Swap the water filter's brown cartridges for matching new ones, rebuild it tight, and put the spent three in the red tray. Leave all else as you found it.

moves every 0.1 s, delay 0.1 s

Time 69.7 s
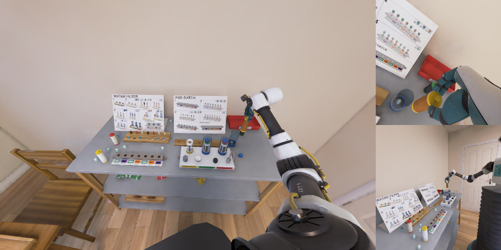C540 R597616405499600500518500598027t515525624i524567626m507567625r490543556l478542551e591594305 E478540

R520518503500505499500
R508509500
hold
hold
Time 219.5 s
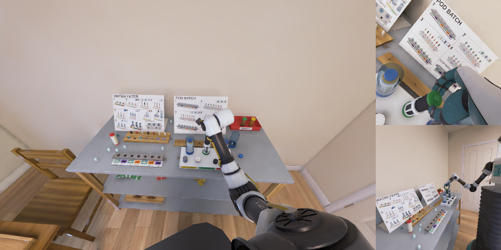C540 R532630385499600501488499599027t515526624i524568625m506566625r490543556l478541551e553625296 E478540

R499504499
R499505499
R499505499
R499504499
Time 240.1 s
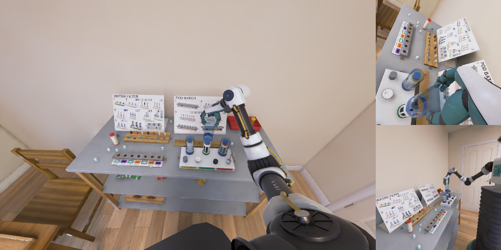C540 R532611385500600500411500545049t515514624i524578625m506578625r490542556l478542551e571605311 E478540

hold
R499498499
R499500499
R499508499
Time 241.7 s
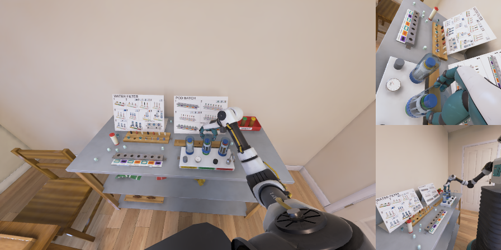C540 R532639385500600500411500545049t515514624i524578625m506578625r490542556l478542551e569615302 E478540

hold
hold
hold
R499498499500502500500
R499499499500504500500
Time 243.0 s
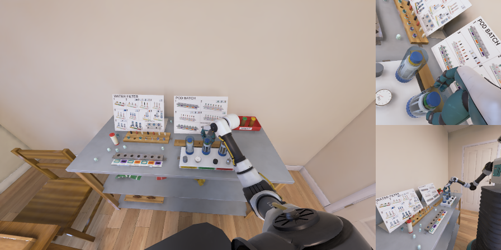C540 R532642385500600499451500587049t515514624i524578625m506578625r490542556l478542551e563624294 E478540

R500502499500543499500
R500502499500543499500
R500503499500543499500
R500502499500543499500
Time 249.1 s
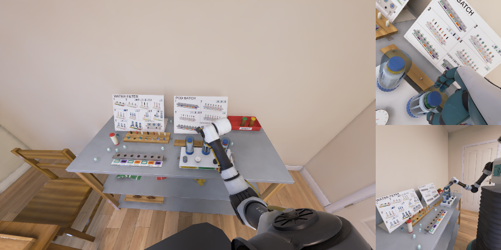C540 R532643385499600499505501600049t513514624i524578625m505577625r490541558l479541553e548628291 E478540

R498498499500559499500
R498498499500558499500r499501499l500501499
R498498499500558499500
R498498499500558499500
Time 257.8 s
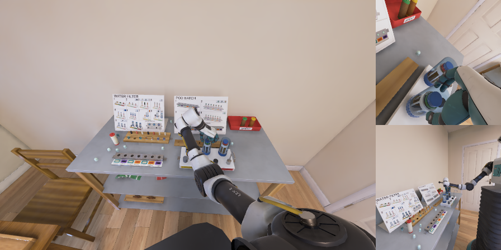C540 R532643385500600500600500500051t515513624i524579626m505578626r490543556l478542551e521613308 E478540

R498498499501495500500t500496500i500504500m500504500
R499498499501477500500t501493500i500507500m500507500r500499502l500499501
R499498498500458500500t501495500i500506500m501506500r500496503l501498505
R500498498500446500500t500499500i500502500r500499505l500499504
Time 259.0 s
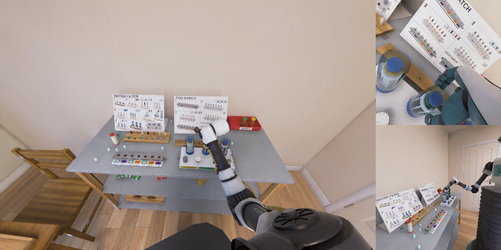C540 R532643385501600500473500596060t515509624i524584626m506584626r490541565l479539559e557627291 E478540

R499498498500443501500
R500498500499443501500
R500498500499443501500
R500498500499443501500
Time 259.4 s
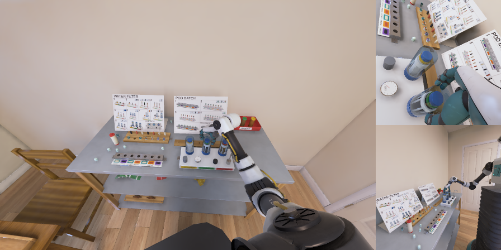C540 R532643385501600500413501550060t515509624i524584626m506584626r490540566l479539559e568617300 E478540

R499498499499443501500
R499498499500443501500
R499498499500446500500
R499497499500463500500
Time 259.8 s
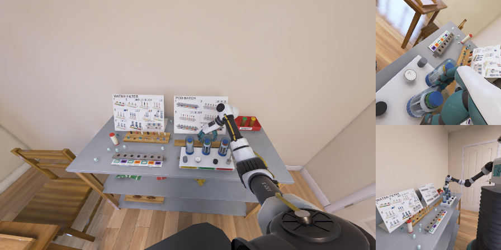C540 R532643385500600500403500476060t515509624i524584626m506584626r490540566l479539559e556606316 E478540

R499497498500484500500
hold
R501498497
hold
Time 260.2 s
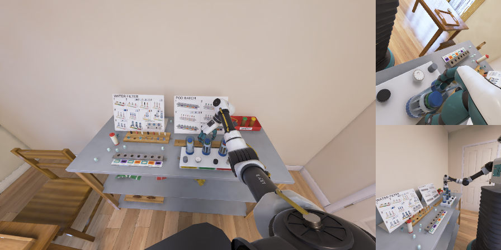C540 R532643385500600500407500462060t515509624i524584626m506584626r490540566l479539559e553603319 E478540

Rt500505500i500496500m500494500
hold
Rt500505500i500496500m500494500
R499498498500501500500t500499500i500495500
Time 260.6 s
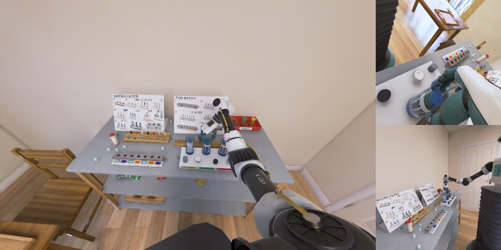C540 R532643385500600500407500462053t515512624i524580626m506579626r490540566l479539559e553602319 E478540

R500498498500511500500i500495500m500499499
R501499499500530500500t500504500i500498500m500497499
R501499499500546500500t501520498i499493499m500491498r500500498l500501499
R501498498500555500500t502533493i498486497m499484495r500500497l500500497
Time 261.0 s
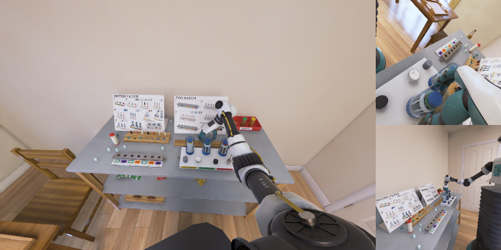C540 R532643385500600500400500495051t515513624i524579626m506579625r490540565l479539559e561609312 E478540

R500498498500558500500t503536491i498482496m499481494r500500497l501500497
R499499498500558500500r500500497l501501497
R498498498501557500500t504535490i498480496m500479494r500500497
R498498498501558500500r500500497l500500498
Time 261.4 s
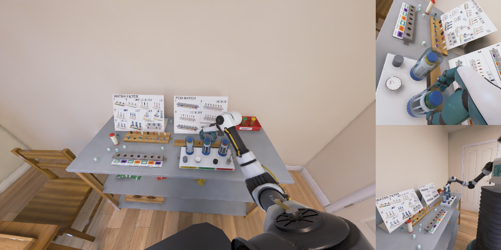C540 R532643385500600499425501566049t514514624i524578625m506578625r490540561l479540555e568619297 E478540

R499498499501558500500r500500497l500500498
R499498499500558499500
R499498499500558499500t505536490r500501497l500501498
R498498499500558499500
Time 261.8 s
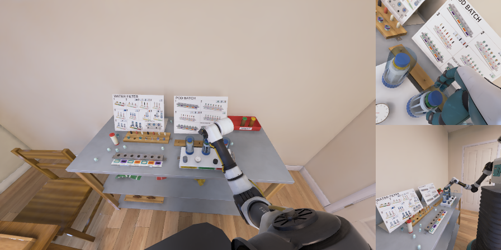C540 R532643385500600500494500600049t515514624i524578625m506578625r490540558l479540553e551628290 E478540

R498498498500558499500
R498498499500559499500r499501499l500501499
R498498499500558499500
R498498499500558499500
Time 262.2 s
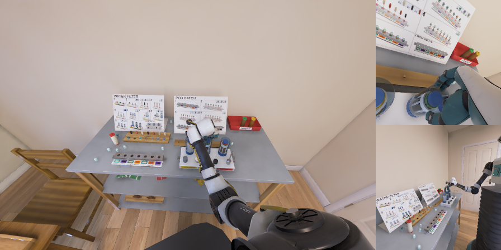C540 R532643385499600500566501575049t515514624i524578625m506578625r490541557l478541551e531626294 E478540

R498498499500557499500r500502499
R498498499500558500500
R498498499500550500500
R499498499500530499500
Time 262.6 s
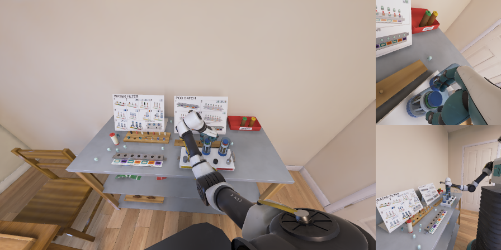C540 R532643385499600500600501510049t515514624i524578625m506578625r490543556l478541551e522615306 E478540

hold
R499497499500502500500
hold
Rt503531493i499483497m500483496
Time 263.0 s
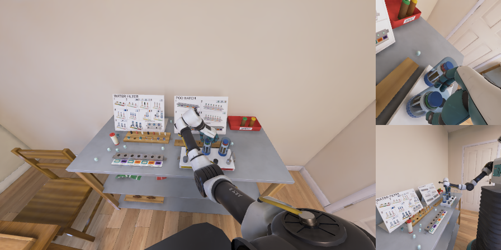C540 R532643385500600500600500500049t515514624i524578625m506578625r490543556l478541551e521613307 E478540

Rt501513498i499493499m500493498
R499497499500499500500t500499500i500501500m500501500
Rt500497500i500503500m500503500
R499497499500497500500t500496500i500504500m500504500
R499498499500482500500t500494500i500507500m500507500r500498504l500499502
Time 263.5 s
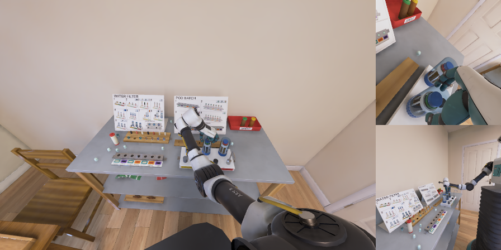C540 R532643385500600500600500502056t515511624i524581625m506581626r490543556l478541551e521613307 E478540

R499499498500461500500t500497500i500504500m500505500r500499503l501498505
R500499497500448500500t500499500i500501500m500501500r500498507l500499504
R501498497500443500500t500502500
R500498498501443500500r500500504l500500502
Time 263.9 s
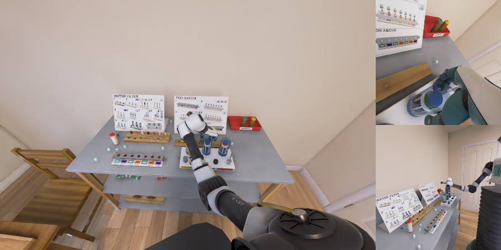C540 R532643385499600499581501559062t515508624i524585625m506585626r490541562l478540556e528624297 E478540

R500499499501442500500r500500502
R499498499500443500500r500500502l500500502
R499498499500444500500
R499498499500443500500l500500502
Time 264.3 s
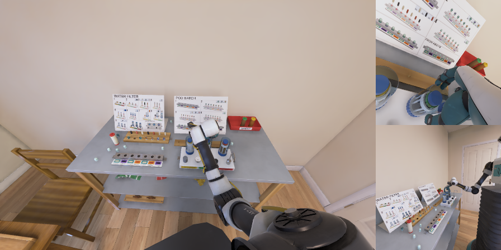C540 R532643385500600500515500599061t515509624i524585625m506584626r490541565l478540558e544629290 E478540

R500499499500443501500r500499501
R500498499500443501500l501500501
R500499499499443501500l501499501
R499498499499443501500
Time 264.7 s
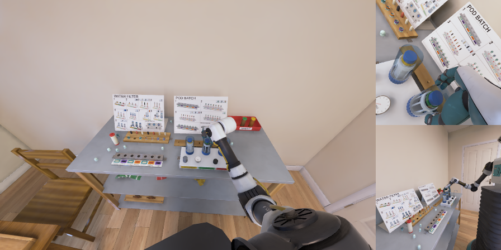C540 R532643385501600500442501581061t515509624i524585625m506584626r490540566l479540559e565623294 E478540

R500498499499442501500
R500498499500443501500
R500498500500444501500
R499498500500444501500
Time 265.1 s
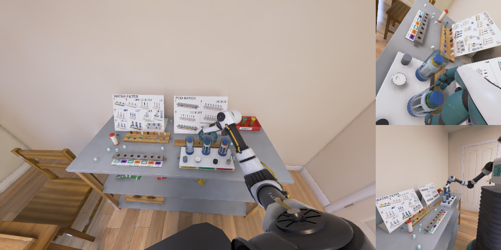C540 R532643385501600500401501517061t515509624i524585625m506584626r490540566l479539560e565613307 E478540

R499497499499445500500
R499497498500459500500
R499497498500479500500
hold
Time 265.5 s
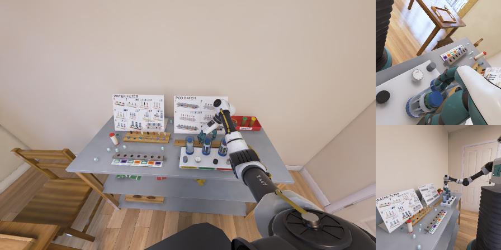C540 R532643384500600500407500462061t515509624i524585625m506584626r490540566l479539560e554603318 E478540

hold
hold
hold
R498498499500501500500t500503500i500498500m500497500
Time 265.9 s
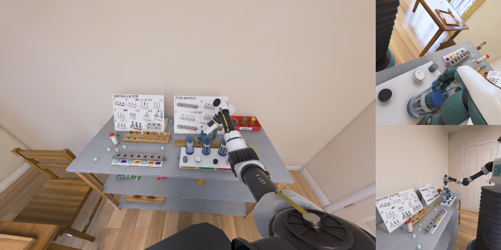C540 R532643385500600500408500462061t515509624i524585625m506584626r490540566l479539560e553603319 E478540

Rt500505500i500495500m500495500
R499498498500501500500t500505500m500495500
R500498498500505500500t499500500i500495500m501495500
R500499498500522499500t500499500i500495500m501498500
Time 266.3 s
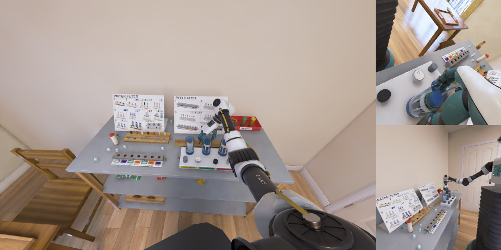C540 R532643385500600500407500464054t515511624i524580625m506580626r490540566l479539560e554603318 E478540

R500499498500541499500t500501500i500499500
R501499498500552500500t502514499i499495499m499494498r500501499l500500499
R501498498501556500500t502528495i499488498m499487496r500500497l500500497
R500499499501558500500t503536491i498482497m499481494l501500497
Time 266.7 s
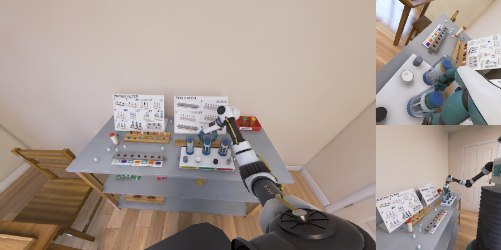C540 R532643385501600500403501526050t515514624i524579625m506580625r490540565l479539559e567614305 E478540

R499499499501558500500r500500497
R499498499500558500500t503534491i498479496m500478494r500500497l501501497
R499498499500558500500i498480496r500500497
R500499499501558500500r500500497l500500498
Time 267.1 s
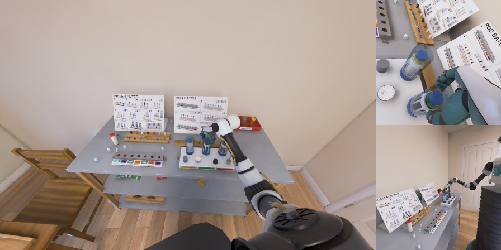C540 R532643385500600499450501586049t515515624i524578625m507579625r490540561l479540555e564624293 E478540

R500499499501558499500t503535490m499479494r500500497l500500498
R500499498500558499500
R500499499500557499500
R500499498500558499500r500501498l500501498
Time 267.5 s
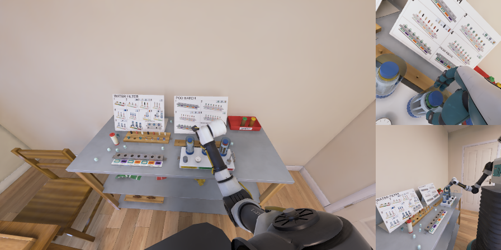C540 R532643385499600500525500597049t515515624i524578625m507579626r491540558l479540553e543629290 E478540

R500499498499558499500
R500499498499557499500
R500498498500558499500r499501499l500501499
R500498498500558499500
